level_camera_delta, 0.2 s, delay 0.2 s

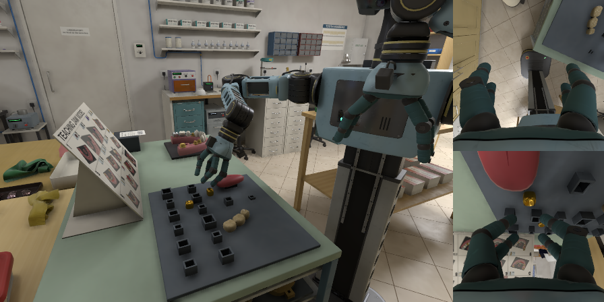R -63 344 641, -47 85 -24, 47 0 -88, 34, tips 18 -25 131, 19 25 131, -19 24 131, -19 -25 131. L 276 138 392, 0 100 0, -69 0 72, 112, tips 19 66 131, 19 -66 131, -19 -66 131, -19 66 131. Base. Camera 418, 0 37 93, 100 0 0

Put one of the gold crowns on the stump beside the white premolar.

R501514499500500500499t500501500i500500500m500500500r500500500 L500500500500500500500 B500500500
